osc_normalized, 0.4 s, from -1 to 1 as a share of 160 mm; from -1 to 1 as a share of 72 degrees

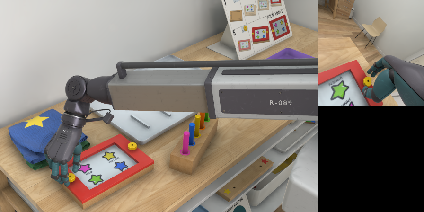R 616 400 60, 0 -1 -100, -36 93 -1, 36, tips 15 22 122, 24 73 123, 7 73 123, -8 31 78, -18 32 70. Base. Camera -114 811 842, 58 -59 -56, -70 -72 3

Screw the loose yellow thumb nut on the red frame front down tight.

[0.001, -0.007, -0.036, 0.005, 0.003, 0.470, 0.21, 0.000, 0.000, 0.000, 0.000, 0.000, 0.000, 0.000, 0.000, 0.000, 0.000, 0.000, 0.000, 0.000, 0.000, 0.000, 0.000, 0.000, 0.000]
